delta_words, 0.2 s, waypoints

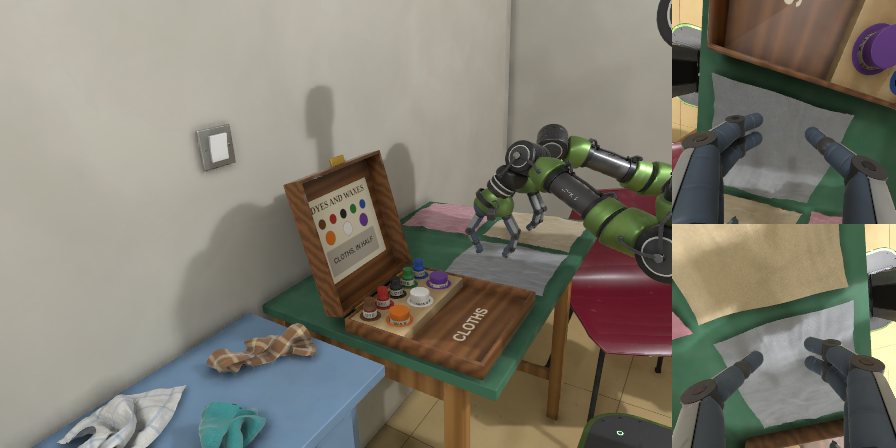R 468 484 1205, 0 100 0, 63 0 -77, 44, tips 0 -32 145, 12 30 147, -12 30 147. L 339 483 1046, 0 100 0, -89 0 45, 46, tips 0 32 145, 12 -31 147, -12 -31 147. Base. Camera 1357, -3 34 94, 100 10 0

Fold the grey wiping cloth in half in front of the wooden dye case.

R left 1 down 6 away 1t500501500i500500500m500500500 L right 1 down 6 near 1 close 1t500500500i500500500m500500500 B500500500
